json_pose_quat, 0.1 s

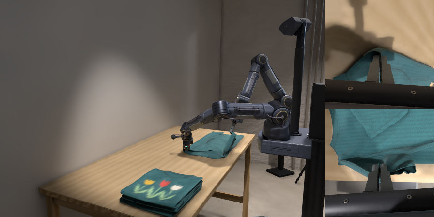R 364 18 151, 30 15 -94, 7 -99 -14, 3. L 631 181 28, 25 -56 -79, 32 -72 62, 2. Base. Camera -111 1884 604, 47 -87 -16, -88 -48 0
{"right": {"position": [0.364, 0.018, 0.151], "rotation": [0.073, -0.985, -0.022, -0.155], "gripper": 0.003}, "left": {"position": [0.631, 0.181, 0.028], "rotation": [0.319, 0.925, 0.195, 0.066], "gripper": 0.002}, "base": [0.000, 0.000, 0.000]}

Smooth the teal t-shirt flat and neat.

{"right": {"gripper": 0.000}, "left": {"position": [0.632, 0.178, 0.032], "rotation": [0.318, 0.925, 0.196, 0.065], "gripper": 0.020}}
